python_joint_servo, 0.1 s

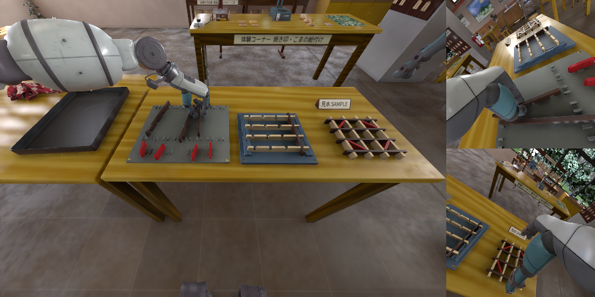R joints 125 90 -64 125 -97 80 -145, 593 -447 240, 0 0 -100, 100 0 0, 119, tips 21 -14 152, 30 130 154, 6 130 155. L joints 133 51 -104 103 111 -47 -32, 735 124 26, 1 0 -100, -26 96 0, 0, tips 21 -44 153, 24 -69 155, 9 -54 92. Torso joints 287. Base. Head 3 52. Camera 251 3 421, 61 3 -79, 4 -100 0
right.servo_j([2.177, 1.574, -1.119, 2.179, -1.692, 1.394, -2.525])
right.gripper.move(0.119)
right.move_thumb(0.021, -0.014, 0.152)
right.move_index(0.030, 0.130, 0.154)
right.move_middle(0.006, 0.130, 0.155)
left.servo_j([2.315, 0.889, -1.811, 1.802, 1.932, -0.824, -0.552])
left.gripper.move(0.000)
left.move_thumb(0.021, -0.044, 0.153)
left.move_index(0.024, -0.069, 0.155)
left.move_middle(0.009, -0.054, 0.092)
torso.move(0.287)
base.move(0.000, 0.000, 0.000)
head.move(0.045, 0.909)

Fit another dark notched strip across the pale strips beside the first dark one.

right.servo_j([2.178, 1.575, -1.118, 2.179, -1.690, 1.394, -2.526])
left.servo_j([2.334, 0.890, -1.810, 1.807, 1.941, -0.836, -0.545])
left.move_thumb(0.022, -0.051, 0.152)
left.move_index(0.025, -0.063, 0.153)
left.move_middle(0.009, -0.054, 0.088)
